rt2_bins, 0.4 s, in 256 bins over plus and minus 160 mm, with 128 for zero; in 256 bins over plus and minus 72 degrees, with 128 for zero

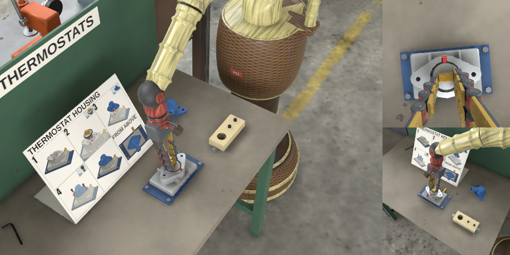R 786 103 91, 0 20 -98, 100 -2 -1, 26. Camera 1595 790 1405, -54 -40 -74, -59 81 -1

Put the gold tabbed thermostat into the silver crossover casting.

0 128 128 128 128 128 128 176
